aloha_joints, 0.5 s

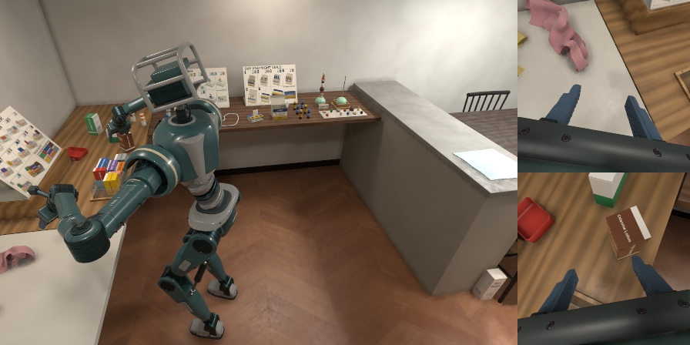R joints 102 42 -119 84 -116 63 85, 624 -330 948, 48 -31 -82, -53 -85 1, 80. L joints 64 97 -71 135 -117 51 41, 411 349 993, 63 -9 -77, -14 -99 0, 66. Torso joints 400. Base. Camera -504 941 1776, 20 -79 -58, -97 -25 1
[1.122, 1.694, -1.236, 2.362, -2.048, 0.884, 0.712, 0.60, 1.780, 0.738, -2.078, 1.472, -2.019, 1.099, 1.486, 0.73, 0.400, 0.000, 0.000, 0.000]

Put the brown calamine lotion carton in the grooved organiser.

[1.120, 1.694, -1.239, 2.361, -2.053, 0.882, 0.714, 0.60, 1.769, 0.848, -2.092, 1.337, -1.933, 0.899, 1.135, 0.73, 0.401, 0.000, 0.000, 0.000]
